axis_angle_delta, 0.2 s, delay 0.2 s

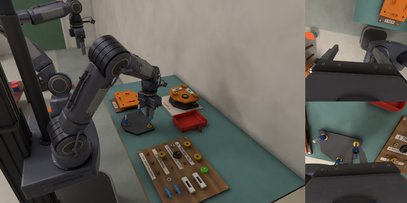R 422 -97 74, 0 0 -100, 37 -93 0, 17. L 203 382 276, 0 0 -100, 10 -100 0, 110. Base. Camera 107 -821 663, 35 77 -54, 91 -40 2

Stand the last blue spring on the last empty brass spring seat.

right position: 0.1 0.0 -3.2; gripper: 1.3
left position: 0.0 0.0 0.0
base: 0.0 0.0 0.0
